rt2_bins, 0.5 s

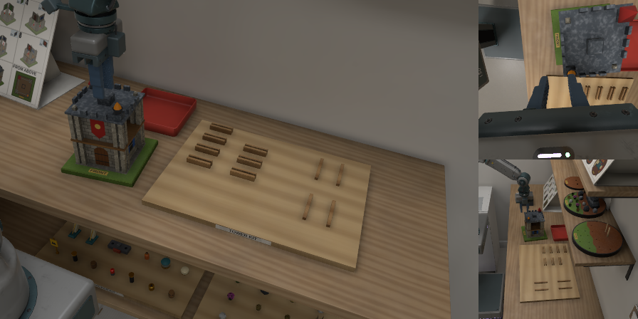R 450 27 241, -1 1 -100, 99 16 0, 30. Camera -165 -442 685, 75 22 -63, 35 -93 9

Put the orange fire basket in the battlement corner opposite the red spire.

0 75 137 130 128 128 128 186
